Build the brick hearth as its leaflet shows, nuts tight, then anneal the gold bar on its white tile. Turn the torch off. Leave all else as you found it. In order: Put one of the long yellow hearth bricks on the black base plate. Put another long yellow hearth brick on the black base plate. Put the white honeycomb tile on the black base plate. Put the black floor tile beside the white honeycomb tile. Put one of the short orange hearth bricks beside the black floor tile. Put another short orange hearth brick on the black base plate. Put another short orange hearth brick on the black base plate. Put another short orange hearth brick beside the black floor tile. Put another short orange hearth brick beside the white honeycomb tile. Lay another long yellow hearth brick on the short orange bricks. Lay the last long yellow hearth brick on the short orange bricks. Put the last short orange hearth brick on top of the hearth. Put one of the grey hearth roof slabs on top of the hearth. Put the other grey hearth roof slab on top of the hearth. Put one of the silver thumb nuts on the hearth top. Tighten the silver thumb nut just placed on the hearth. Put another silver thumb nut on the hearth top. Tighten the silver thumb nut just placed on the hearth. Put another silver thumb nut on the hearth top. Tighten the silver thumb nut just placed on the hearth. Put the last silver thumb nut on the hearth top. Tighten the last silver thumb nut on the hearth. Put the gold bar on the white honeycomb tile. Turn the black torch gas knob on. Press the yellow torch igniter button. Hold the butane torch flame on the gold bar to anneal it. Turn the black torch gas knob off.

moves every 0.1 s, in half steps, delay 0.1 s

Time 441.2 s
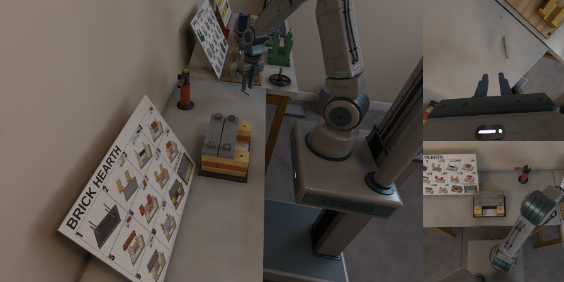C542 R549655510500600499585501553023e580533454

R516544566502484500500
R509540537
R504526513
hold
hold
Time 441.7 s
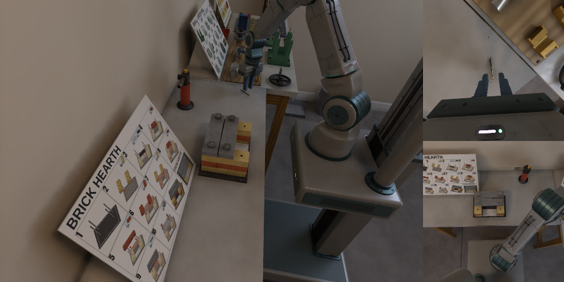C542 R552664522500600499579501561023e576541467

hold
hold
R494510503
R489520508500498500500
R485526509
R487524508500498500500
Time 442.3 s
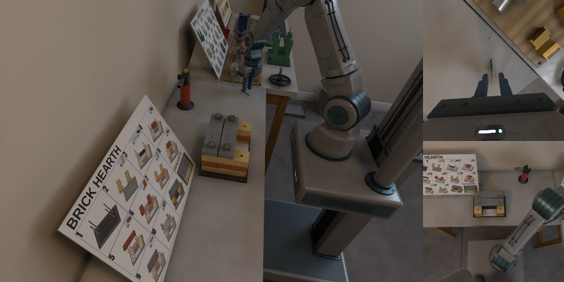C542 R551666523500600500579500561023e575542468

R493516505
hold
hold
hold
R500500500
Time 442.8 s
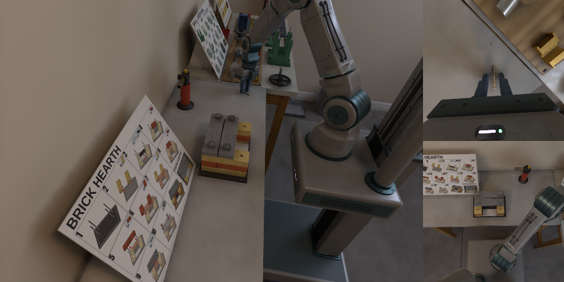C542 R549669524500600500579500562023e573544471

R500504500
R500508500
R500510500
R500510500
R500500500
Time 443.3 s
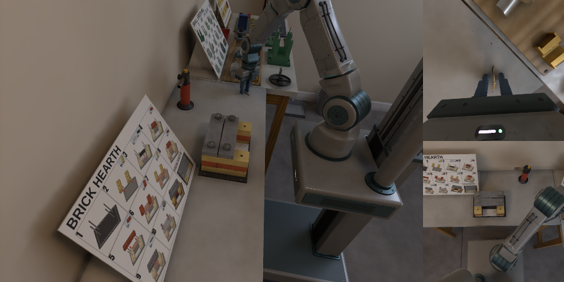C542 R549670524500600500579500562023e573545471

hold
hold
hold
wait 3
R500498500500500500477
hold
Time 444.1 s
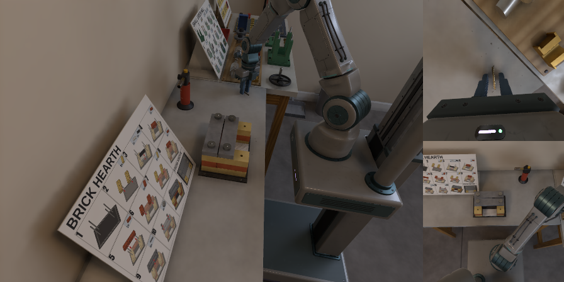C542 R549670524500600500579500562023e573545471

hold
hold
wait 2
R499482496
R498466488
R495452462500508500500
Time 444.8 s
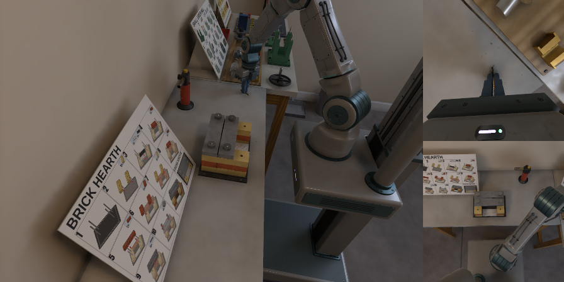C542 R549669524500600500579500562003e573544470

R492454432500516500500
R489460406500520500500
R489470392498522500500
R488476388498524500500
R488478388498526498500
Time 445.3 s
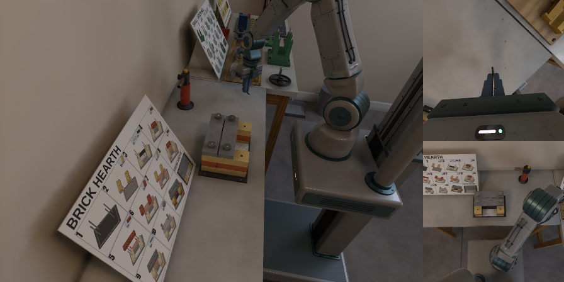C542 R547659506499600500586501552003e577534455

R487476386500526498500
R487476386500524500500
R486476389500524500500
R486478391498524500500
R488478388498524500500
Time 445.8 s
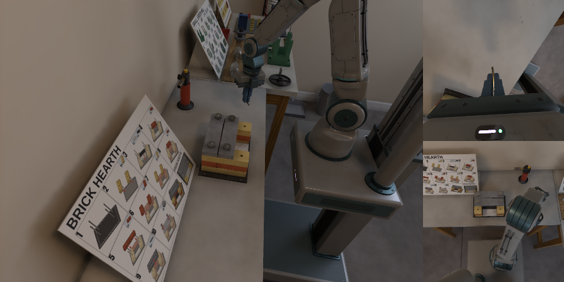C542 R544653478499600500595500532003e585527438

R488478388498524500500
R488476388500524500500
R486476389500524498500
R488476388498526498500
R488476388498526500500
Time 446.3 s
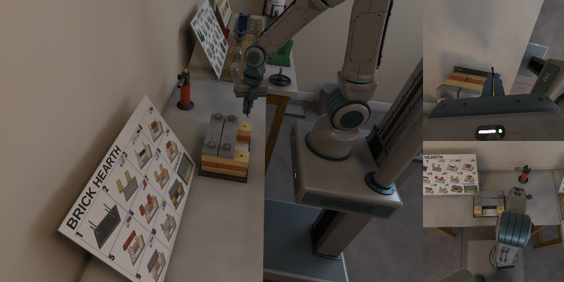C542 R541647450500600500599500512003e596523427

R486478389498526500500
R486482391500524500500
R488504399500522500500
R490530412500520500500
R494566444498514500500
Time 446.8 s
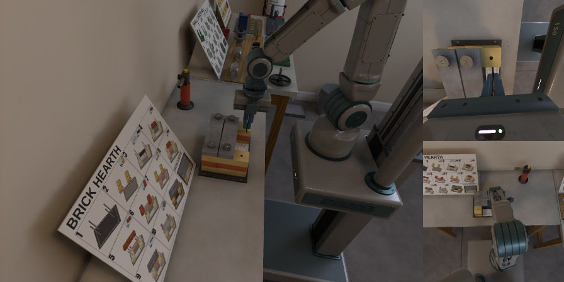C542 R538643423500600500600500490003e601522423

R496586476
R500580498
R498556502
R500528502
hold
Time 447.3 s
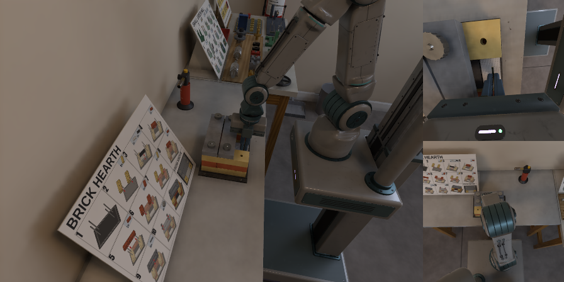C542 R537660415500600499599500484003e584526418

hold
hold
R498508502
R499518504
R499520504
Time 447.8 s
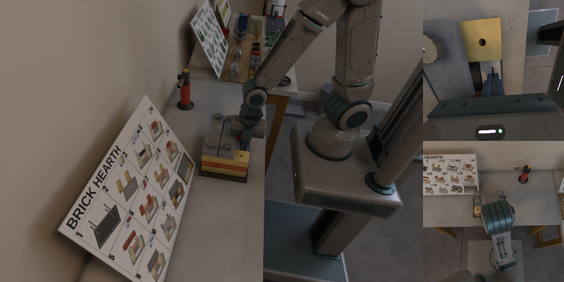C542 R537661415499600499599500484003e583527418

R500514502
R500506502502500500500
hold
hold
R500502500500500500510
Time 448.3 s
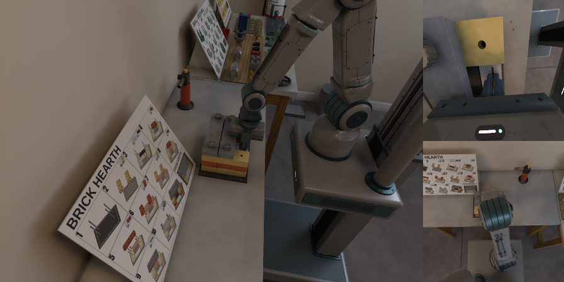C542 R537664416500600500599500484003e579528417

hold
hold
hold
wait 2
R500484500
R500462500
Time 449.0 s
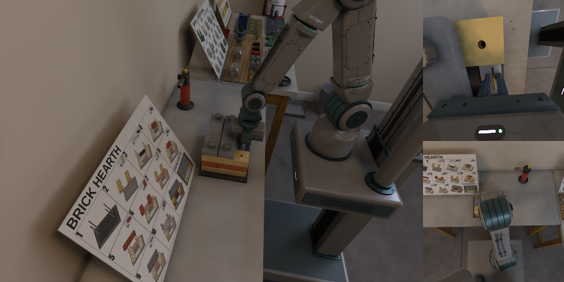C542 R537664416500600500599500484013e579528417

R500430500
R500410502
R497396505
R490396512500496498503
R470420534505480493500
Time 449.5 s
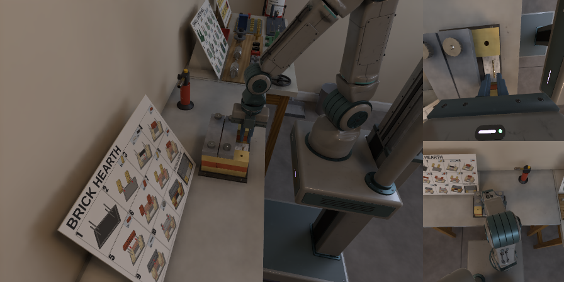C542 R537647416499600500599501485013e596523420

R448452558512462490500
R428476576516450485500
R422482583516446485505
R422482587516446485500
R422482587516446487503
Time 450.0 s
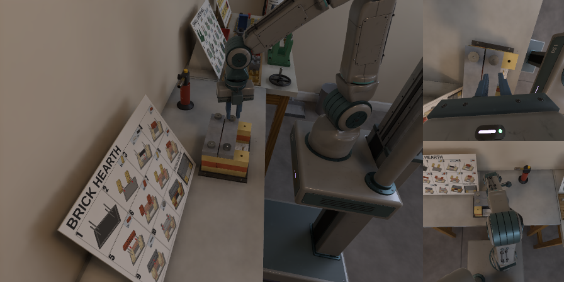C542 R524634430507599509598492516021e591524421

R420482586518446487500
R420482586518446487500
R418482586516446487500
R418482586516446487505
R418482586516446487500
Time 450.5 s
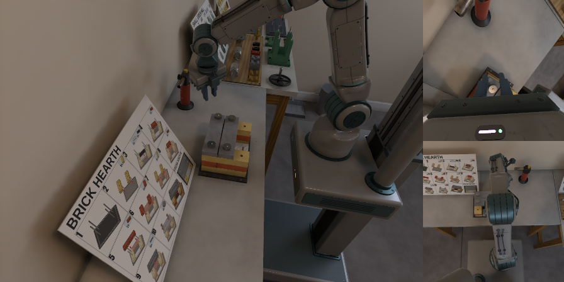C542 R504629452510596527579476556024e574530423

R418482586518446487503
R416482586518446487500
R418482584516446487500
R419482580516446487500
R426484574514452489503
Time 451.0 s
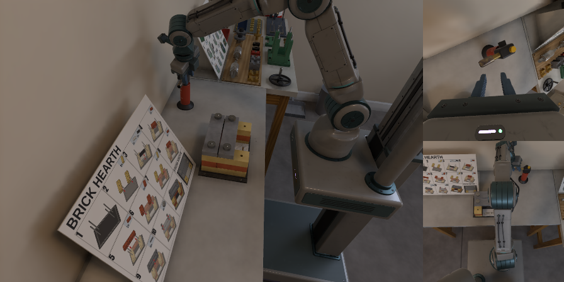C542 R483625473504590543542459581032e560538428

R447494556511466492500
R470504536506480497500
R489506516504490499500
hold
hold
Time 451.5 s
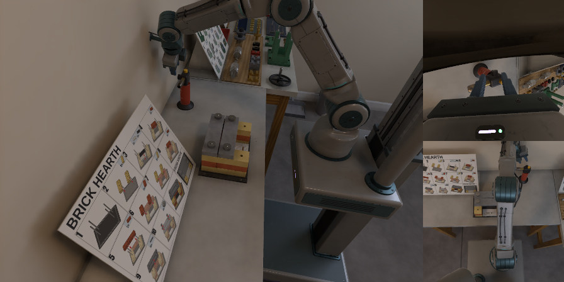C542 R471624486498586550517451585035e553544433

R500500498
hold
R501506504
R502518510
R503532518498498500500
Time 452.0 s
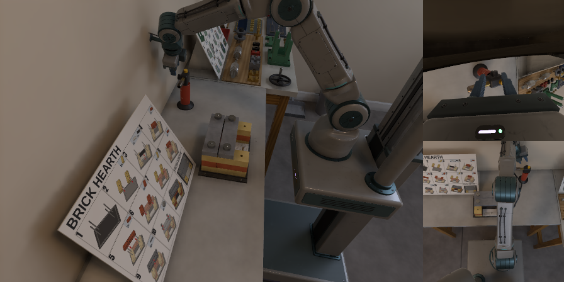C542 R471625486497586551517450585035e553544433

R502540524
R505544526
R505544526
R504540522
R504534520
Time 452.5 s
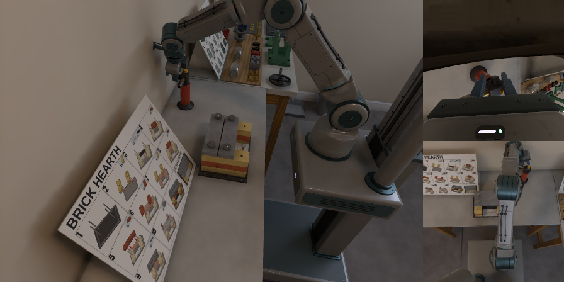C542 R472635492497587550516451586035e550547436

R503524514
R501512508
R500502502
hold
R500500500500500500482
